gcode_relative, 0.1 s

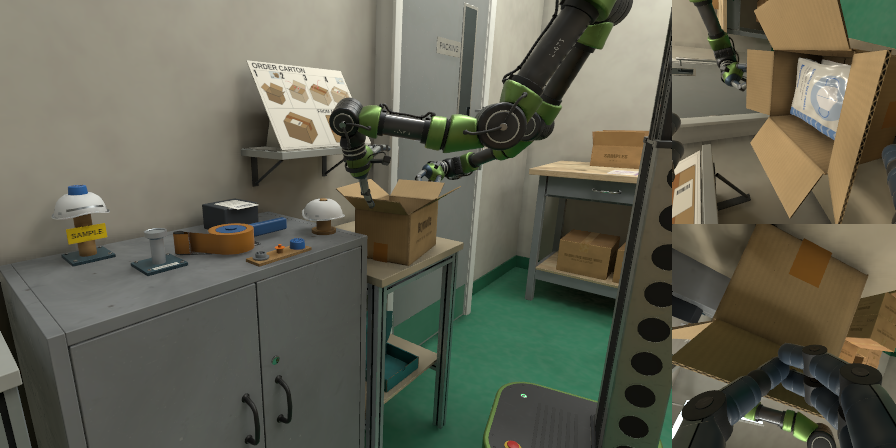R 575 -193 181, 2 91 -41, -87 -18 -45, 0, tips 0 -5 145, 12 4 146, -12 4 146. L 572 225 276, -3 -90 -44, 1 44 -90, 126, tips 0 84 140, 12 -83 141, -12 -83 141. Base. Camera 92 1275 436, 49 -83 -25, -86 -51 -1

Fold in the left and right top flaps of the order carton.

T1 G91 G1 X0.8 Y6.4 Z2.5 A0.2 B-0.2 C0.0 S0.0
T2 G91 G1 X3.1 Y-6.4 Z-1.3 A-0.7 B0.1 C0.2 S126.1
